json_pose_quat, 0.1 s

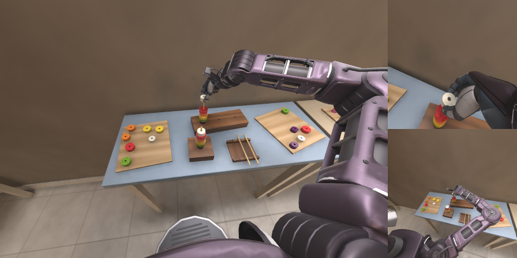R 546 -150 1042, 6 37 -93, 99 -16 0, 24, tips 12 21 104, 20 57 106, 5 57 105, -9 35 50, -18 34 45. Base. Camera 127 -18 1353, 64 -13 -76, -20 -98 0
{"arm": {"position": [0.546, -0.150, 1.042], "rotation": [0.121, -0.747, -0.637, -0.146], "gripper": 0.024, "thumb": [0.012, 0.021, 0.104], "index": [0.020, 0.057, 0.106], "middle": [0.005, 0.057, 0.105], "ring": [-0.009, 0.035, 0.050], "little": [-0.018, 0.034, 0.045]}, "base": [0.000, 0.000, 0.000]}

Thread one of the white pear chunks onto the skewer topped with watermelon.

{"arm": {"position": [0.546, -0.151, 1.038], "gripper": 0.009, "thumb": [0.013, 0.027, 0.103], "index": [0.020, 0.055, 0.105], "middle": [0.005, 0.053, 0.104], "ring": [-0.009, 0.035, 0.049]}}
